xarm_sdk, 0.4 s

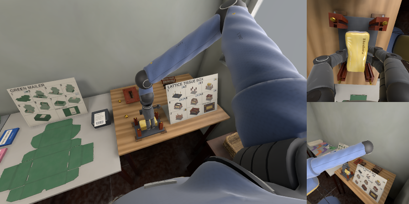R 543 -138 901, 0 0 -100, -100 1 0, 41, tips 0 -33 177, 15 31 178, -15 31 178. Base. Head -19 48. Camera 132 -31 1588, 63 -22 -75, -33 -94 0
arm.set_servo_cartesian([542.6, -137.7, 901.1, 179.9, -0.2, -90.4])
arm.set_gripper_position(231)
arm.move_thumb(0.0, -32.8, 177.1)
arm.move_index(15.2, 31.1, 178.4)
arm.move_middle(-15.2, 31.1, 178.3)
base.move(0.0, 0.0, 0.0)
head.move(-19.3, 47.9)

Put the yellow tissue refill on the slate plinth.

arm.set_servo_cartesian([542.8, -137.7, 884.9, 180.2, 0.0, -90.4])
arm.set_gripper_position(147)
arm.move_thumb(0.0, -30.3, 176.7)
arm.move_index(15.2, 29.7, 178.1)
arm.move_middle(-15.2, 29.3, 177.9)
